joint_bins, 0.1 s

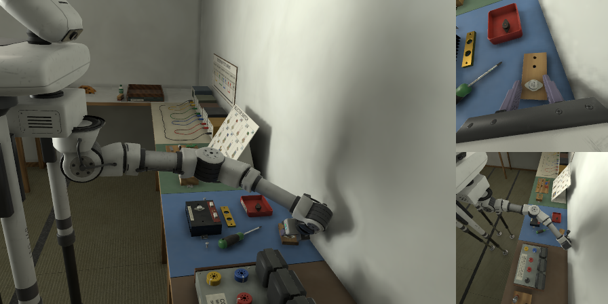R joints -14 85 104 50 118 105 -129, 889 36 35, -5 70 -72, 100 7 0, 44. Torso joints 661. Base. Camera 491 -907 709, 16 92 -37, 99 -14 7

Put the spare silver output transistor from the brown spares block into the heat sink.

128 128 128 128 128 128 128 102 128 128 128 128
